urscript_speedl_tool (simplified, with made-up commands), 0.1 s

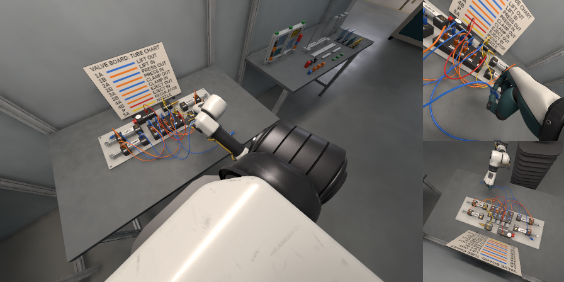R -54 561 436, 1 100 5, -53 -4 85, 2, tips 18 34 106, 18 58 108, 7 45 63, -10 43 56, -22 42 51. Base. Head -45 60. Camera 695, 0 87 50, 100 0 0

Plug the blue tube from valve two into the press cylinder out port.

speedl(in_tool([0.008, 0.183, -0.020, 0.03, 0.65, 0.13]), a=5)
rq_move(255)
set_thumb([0.000, 0.000, 0.000])
set_index([0.000, 0.000, 0.000])
set_middle([0.000, 0.000, 0.000])
set_ring([0.000, 0.000, 0.000])
set_little([0.000, 0.000, 0.000])
set_base([0.000, 0.000, 0.00])
set_head([0.00, 0.00])
